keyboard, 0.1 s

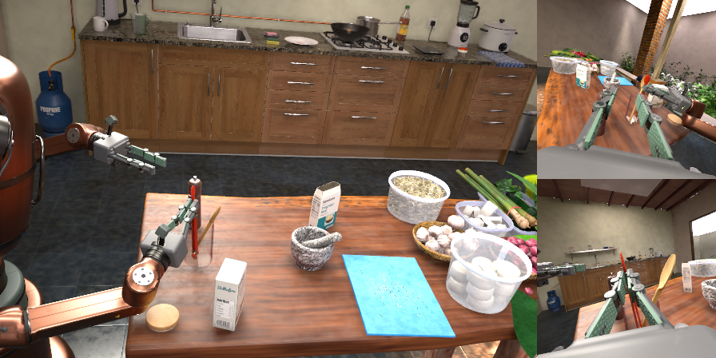R -135 692 1091, 29 -22 93, 94 -11 -31, 6. L -265 661 1252, 91 7 -41, -42 5 -91, 44. Camera 873, 5 47 88, 99 -10 0

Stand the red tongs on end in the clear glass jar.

R> f1 x2
